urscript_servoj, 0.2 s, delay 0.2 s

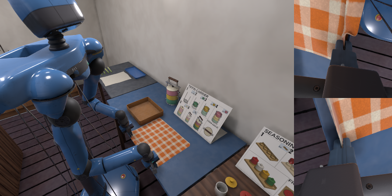R joints -15 -12 111 4 -83 -105, 404 -110 844, 25 15 -96, 83 48 29, 3. L joints -33 -38 128 -11 -84 -27, 227 171 843, 18 10 -98, -85 -48 -21, 2. Torso joints 743. Base. Camera 403 -655 1749, -2 82 -57, 100 -1 -6
servoj([-0.2670, -0.2145, 1.9421, 0.0765, -1.4448, -1.8244]) # right
rq_move(248) # right
servoj([-0.5689, -0.6566, 2.2295, -0.1862, -1.4746, -0.4767]) # left
rq_move(249) # left
set_torso([0.743])
set_base([0.000, 0.000, 0.0000])

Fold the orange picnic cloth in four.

servoj([-0.2757, -0.1937, 1.9343, 0.0595, -1.5032, -1.8139]) # right
rq_move(254) # right
servoj([-0.5285, -0.6464, 2.2326, -0.1296, -1.5150, -0.5244]) # left
rq_move(255) # left
set_base([0.000, 0.000, -0.0001])
